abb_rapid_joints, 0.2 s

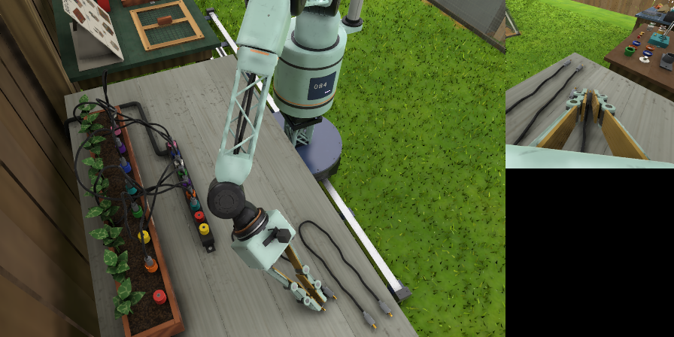R joints 43 59 79 71 51 55, 935 -504 34, 67 38 -64, 50 -87 0, 13. Torso joints 49. Camera 1154 -759 930, -57 24 -79, 40 92 0
MoveAbsJ [43.0,59.2,78.9,70.7,51.2,55.1], vmax, fine, tool0;
g_MoveTo 12.6;
Set_torso [48.7];

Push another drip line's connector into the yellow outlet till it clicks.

MoveAbsJ [42.5,55.8,81.4,66.6,49.9,57.0], vmax, fine, tool0;
g_MoveTo 0.0;
